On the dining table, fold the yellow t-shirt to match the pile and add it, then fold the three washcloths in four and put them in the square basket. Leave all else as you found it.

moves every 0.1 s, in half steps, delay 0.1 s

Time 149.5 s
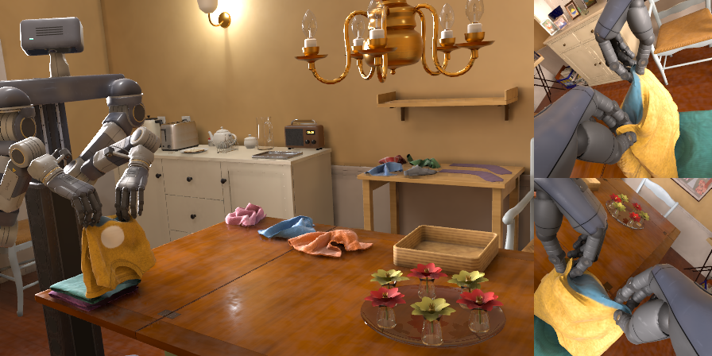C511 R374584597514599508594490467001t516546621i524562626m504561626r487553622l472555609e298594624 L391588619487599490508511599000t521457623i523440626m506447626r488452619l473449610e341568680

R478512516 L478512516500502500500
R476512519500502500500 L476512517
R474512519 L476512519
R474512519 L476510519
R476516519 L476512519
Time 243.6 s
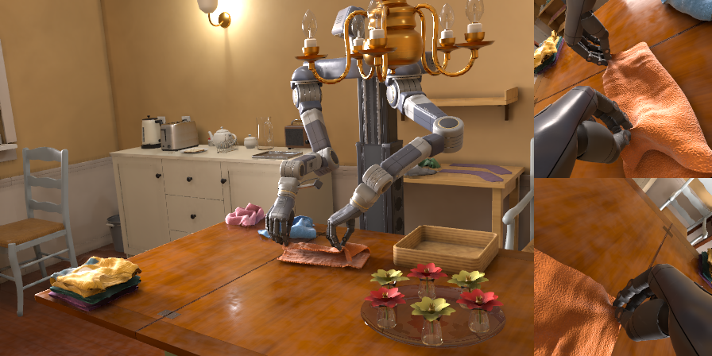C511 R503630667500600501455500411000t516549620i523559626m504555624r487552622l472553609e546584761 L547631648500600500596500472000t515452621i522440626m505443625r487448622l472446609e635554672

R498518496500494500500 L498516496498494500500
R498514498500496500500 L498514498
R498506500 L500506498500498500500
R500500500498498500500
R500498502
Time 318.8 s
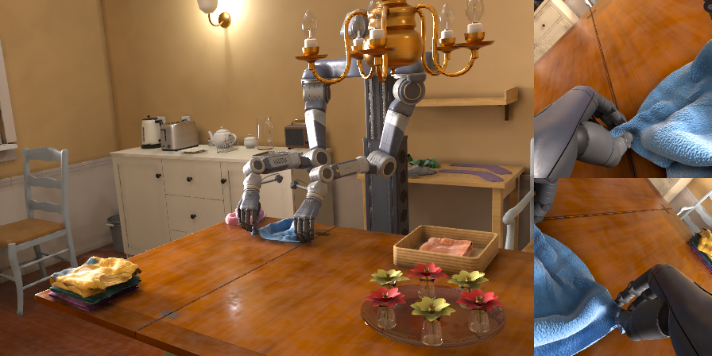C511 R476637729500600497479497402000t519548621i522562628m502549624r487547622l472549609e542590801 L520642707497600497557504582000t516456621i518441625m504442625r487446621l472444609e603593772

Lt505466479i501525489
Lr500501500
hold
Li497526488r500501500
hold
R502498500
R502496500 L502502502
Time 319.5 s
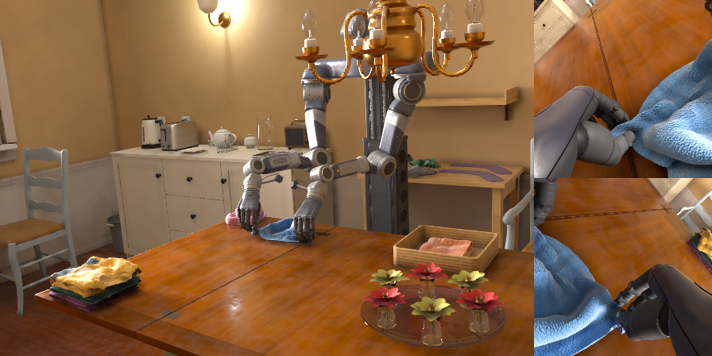C511 R476637729500600497479497402000t519548621i522562628m502549624r487547622l472549609e542590801 L520642707497600497557504582000t519455621i522440625m505443625r487448621l472446609e603593772

R502492500 L502498502
R502490500 L502494500500502500500m499513494
R504490500 L500490500
R504488498 L500486498500502500500t502466478l501501500
R502486498500500502500 L500484498500502500500i497527488r500501500
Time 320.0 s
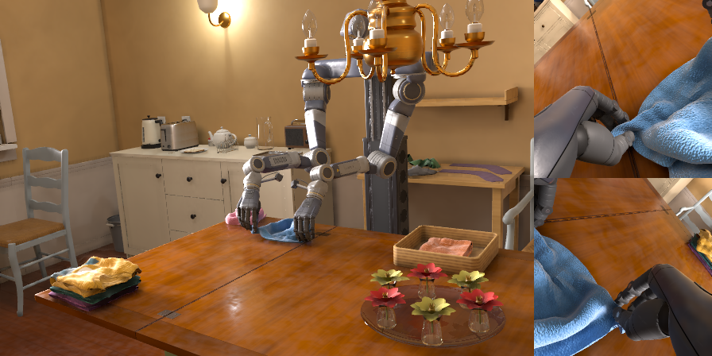C511 R477635729500600497479497402000t519548621i522562628m502549624r487547622l472549609e542590801 L520641707498600497558504581000t519455621i522440625m503446624r487448621l472446609e603593772

R502484498 L502482498500502500500m502510495
R504482498 L502480496500502500500t503466478i497528488l500501500
R504480496 L499480494500502500500t503465478r500501500
R502480496 L499478494500502498500i498528487
R502478496 L499476494500502500500t503464477m501511495r500501500l500501500
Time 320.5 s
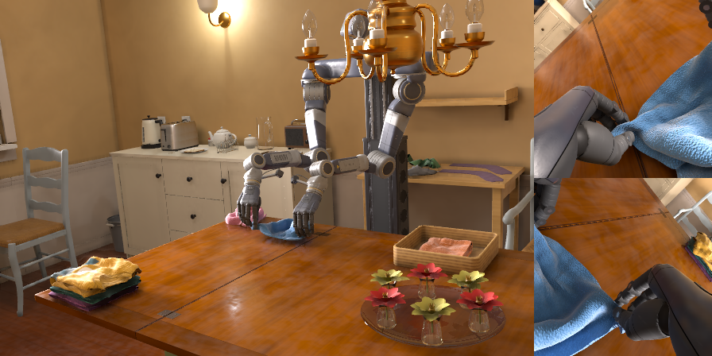C511 R477631728499600497479497402000t519548621i522562628m502549624r487547622l472549609e542589800 L520636706498600497560504580000t519455622i522440626m503447624r487449621l473447609e602593772

R503474494 L497474492500504500500i498529487r500501500
R505472493 L497472492500504500500l500501500
R503472494500500502500 L499470490498504500500i499530486r500501500l500501500
R503468492498502502500 L501468488498504500500t504463476m503511494r500501500
R503462488496504502500 L499464486498506502500l500501500
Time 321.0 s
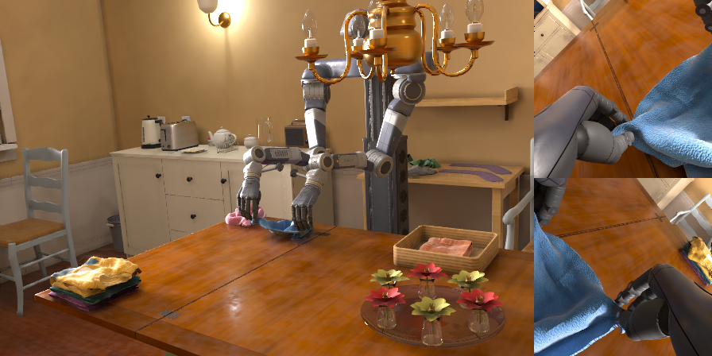C511 R477624726498600497479497402000t519548621i522562628m502549624r487547622l472549609e542588798 L519629703498600497562504578000t518455622i520440626m502447624r487450621l472448609e599592771

R503458486 L498458482496506502500e479490496
R504456483498504500500 L500458478496506500500i498530486
R502452482496504502500 L498456478498506502500
R502450482496504502500 L497452474498506502500
R502448482498504500500e499480472 L499452474496506502500
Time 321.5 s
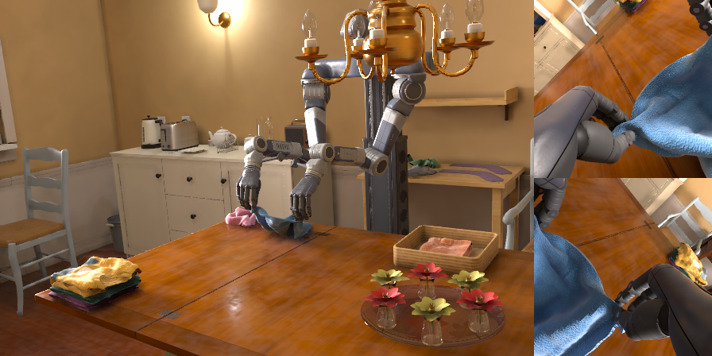C511 R477613721496600494475493403000t519548621i522562628m502549624r487547622l472549609e541586795 L518618698496600495566506574000t520455622i522440627m506446625r487451621l472449609e595589769

R502448480498504502500 L499452474496506502500
R504450481498504502500 L499452476496506500500
R504452483496504502500 L500454478496506500500
R504454483 L500456480498506502500
R503458486498502502500 L500458480498506502500
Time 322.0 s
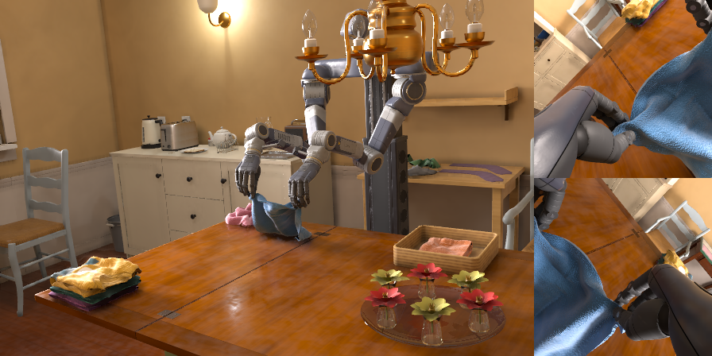C511 R478599716495599492472490405000t519548621i522562628m502549624r487547622l472549609e541581789 L517605690495600491571509570000t520455622i522440627m506446625r487451621l472449609e589586764

R503460488498504502500 L500460482498504502500
R505460487496504502500 L500460484496504502500
R505460487 L502462484496504502500
R503462488498502500500 L500464484498504502500
R503466490498504500500 L500464484498504500500
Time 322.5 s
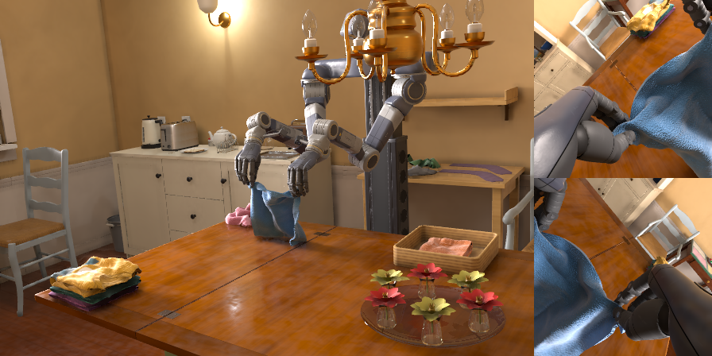C511 R478588711493599489469488406000t519548621i522562628m502549624r487547622l472549609e540577784 L517594685493599489574513566000t520455622i522440627m506446625r487451621l472449609e584582760

R503466490498504502500 L503466486498504500500
R505466489498502502500 L503468488498504502500
R505468491498502502500 L503470488498504502500
R505472491498502502500 L501470490496504502500e483484492
R503472492496502502500e503484486 L501472490
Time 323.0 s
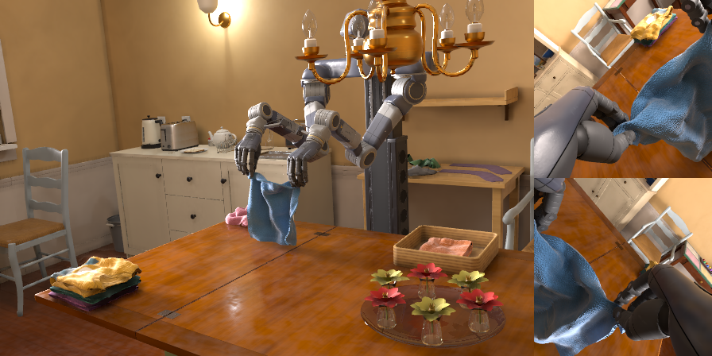C511 R479579708491599488467486407000t519548621i522562628m502549624r487547622l472549609e540574780 L517586681491599488576514563000t521455622i522440627m506446625r487451621l472449609e581578756

R503476494 L501474492498502500500
R503476494498502500500 L503476492498504500500
R504480496 L503480492
R504484498 L501484494
R502490500 L502490498
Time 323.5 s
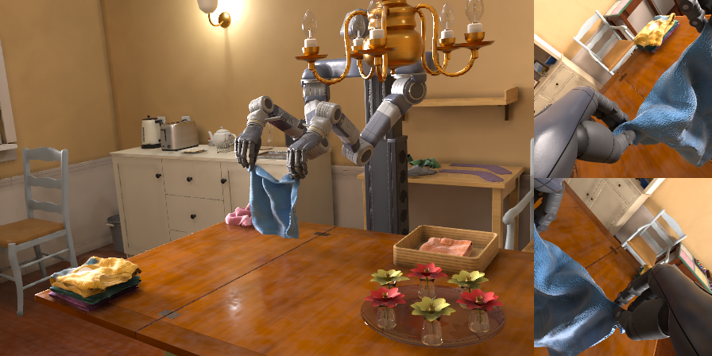C511 R479573706490599486465484408000t519548621i522562628m502549624r487547622l472549609e540570778 L517579678490599486578516561000t521455622i522440627m506446625r487451621l472449609e578574754

hold
hold
hold
hold
hold
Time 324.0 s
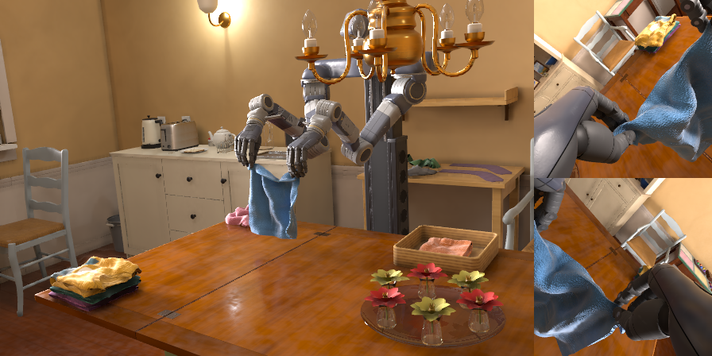C511 R479572705490599487465484408000t519548621i522562628m502549624r487547622l472549609e540569777 L517578677490599486578516561000t521455622i522440627m506446625r487451621l472449609e577574753

hold
hold
hold
hold
hold
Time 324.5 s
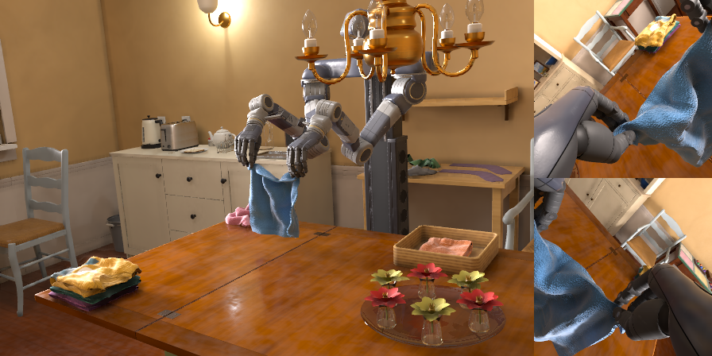C511 R479572705490599487465484408000t519548621i522562628m502549624r487547622l472549609e540570777 L517578677490599487578516561000t521455622i522440627m506446625r487451621l472449609e577574753

hold
hold
hold
hold
hold
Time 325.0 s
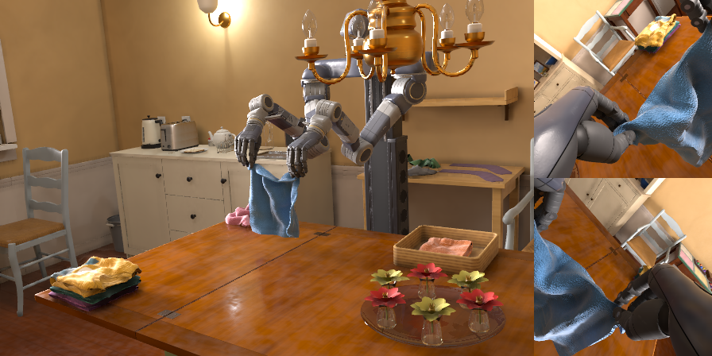C511 R479572705490599487465484408000t519548621i522562628m502549624r487547622l472549609e540570777 L517578677490599487578516561000t521455622i522440627m506446625r487451621l472449609e577574753

hold
hold
hold
hold
hold
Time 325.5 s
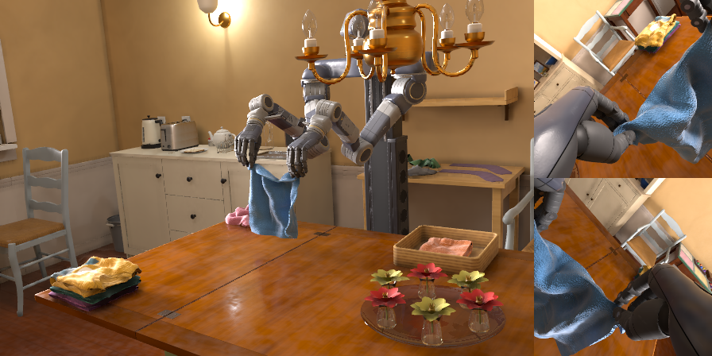C511 R479572705490599487465484408000t519548621i522562628m502549624r487547622l472549609e540570777 L517578677490599487578516561000t521455622i522440627m506446625r487451621l472449609e577574753

hold
hold
hold
hold
hold
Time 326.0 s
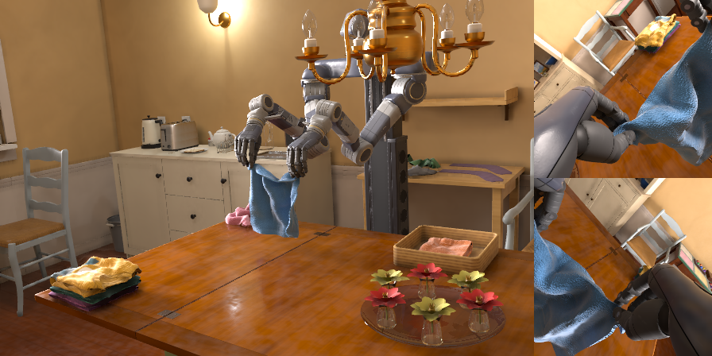C511 R479572705490599487465484408000t519548621i522562628m502549624r487547622l472549609e540570777 L517578677490599487578516561000t521455622i522440627m506446625r487451621l472449609e577574753

hold
hold
hold
hold
hold
